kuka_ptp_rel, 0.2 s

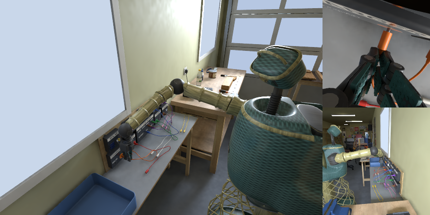R joints 102 15 64 83 -78 -69 74, 821 62 73, 5 -1 -100, -18 -98 0, 5. Torso joints 622. Base. Camera 325 843 942, 27 -84 -48, -96 -29 -2

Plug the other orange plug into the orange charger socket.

PTP_REL {A1 0.17, A2 -0.13, A3 -0.37, A4 -0.10, A5 -0.56, A6 0.53, A7 0.28}
GRIP(0.0)
